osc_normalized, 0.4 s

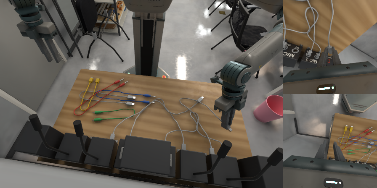R 496 -401 205, 17 0 -99, 0 100 0, 30. L 671 426 90, 33 28 -90, -65 76 0, 17. Base. Camera 933 81 693, -52 -7 -85, -13 99 0

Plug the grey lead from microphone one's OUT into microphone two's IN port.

[0.002, -0.002, -0.002, 0.000, 0.000, 0.000, 0.53, 0.251, -0.499, 0.036, -0.006, -0.004, -0.656, 1.00, 0.000, 0.000, 0.000]
